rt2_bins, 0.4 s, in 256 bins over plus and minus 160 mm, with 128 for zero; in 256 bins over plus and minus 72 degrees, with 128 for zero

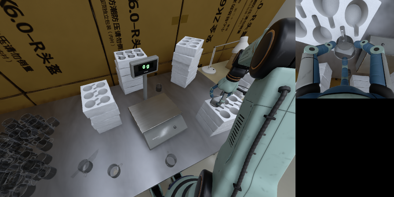R 302 -382 1021, 0 0 -100, 24 97 0, 53, tips 0 -34 146, 30 17 146, -30 18 146. Base. Head -22 47. Camera 47 180 1505, 63 -26 -73, -38 -93 0

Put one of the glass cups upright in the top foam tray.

0 128 128 128 128 128 128 145 128 123 129 132 131 129 123 131 129 128 128 128 128 128
